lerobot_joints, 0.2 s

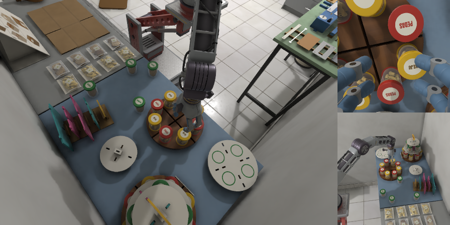R joints 48 61 56 0 62 -35, 746 -555 929, 0 -1 -100, 97 -23 0, 53, tips 18 -35 146, 18 35 146, -18 35 146, -18 -34 146. Torso joints 471. Base. Camera 914 -846 1543, -33 37 -87, 67 74 7
{"j1.pos": 48.2, "j2.pos": 61.4, "j3.pos": 56.2, "j4.pos": -0.3, "j5.pos": 62.2, "j6.pos": -34.9, "grip.pos": 42, "thumb_x.pos": 18.2, "thumb_y.pos": -34.8, "thumb_z.pos": 146.1, "index_x.pos": 18.4, "index_y.pos": 34.6, "index_z.pos": 146.3, "middle_x.pos": -18.4, "middle_y.pos": 34.6, "middle_z.pos": 146.2, "ring_x.pos": -18.4, "ring_y.pos": -34.4, "ring_z.pos": 146.1, "t1.pos": 471.3, "forward.pos": 0.0, "left.pos": 0.0, "turn_left.pos": 0.0}

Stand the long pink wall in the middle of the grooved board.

{"j1.pos": 48.2, "j2.pos": 61.1, "j3.pos": 56.9, "j4.pos": -0.3, "j5.pos": 62.1, "j6.pos": -34.9, "grip.pos": 42, "thumb_x.pos": 18.1, "thumb_y.pos": -35.0, "thumb_z.pos": 146.1, "index_x.pos": 18.4, "index_y.pos": 34.4, "index_z.pos": 146.3, "middle_x.pos": -18.4, "middle_y.pos": 34.9, "middle_z.pos": 146.2, "ring_x.pos": -18.4, "ring_y.pos": -34.5, "ring_z.pos": 146.1, "t1.pos": 471.2, "forward.pos": 0.0, "left.pos": 0.0, "turn_left.pos": 0.0}
